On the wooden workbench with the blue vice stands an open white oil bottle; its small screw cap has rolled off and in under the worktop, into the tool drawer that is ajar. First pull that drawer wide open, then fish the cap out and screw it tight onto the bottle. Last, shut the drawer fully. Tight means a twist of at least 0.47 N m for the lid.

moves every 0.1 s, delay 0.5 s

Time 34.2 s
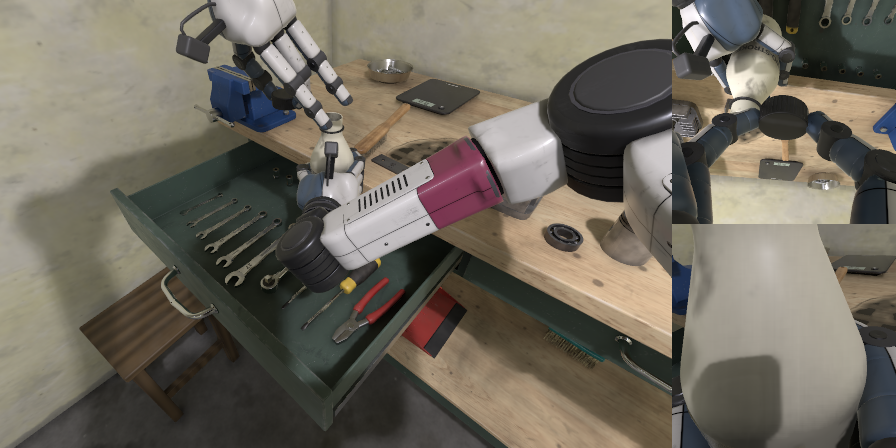C543 R500579376511505599599500489013t500480642i523510643m500510644r477510644e559531314 L485541362517594531412500547030t500524644i523412641m500477646r477413641e425482282

Rt500519492i500496500m500494498 L518503503501481500500
L513503502500487500500
L507501501500493500500
Lt500479492m500534485
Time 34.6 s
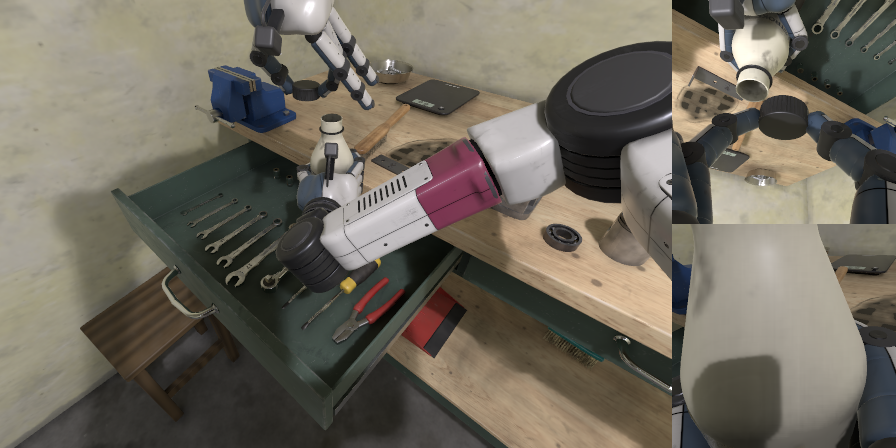C543 R500579377511505599599500489013t500480642i523510643m500510644r477510644e559531314 L493540364503594535400500507030t500524644i523412641m500477646r477413641e442480282

Ri500493498 Lt500485495i500501500m500525490
L500500500t500490497m500517494r500500499
Li500502501r500499499
L500501500i500504502
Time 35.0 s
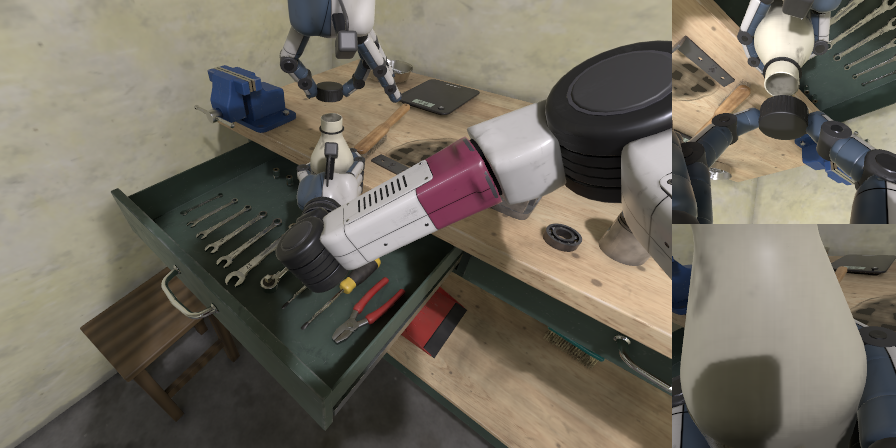C543 R500579377511505599599500489012t500480642i523511644m500510643r477510644e559531314 L499541365495594535401500486030t500524644i523412641m500477646r477413641e452482282

L500502500i500505503
L500503500
L500504500
L499505500
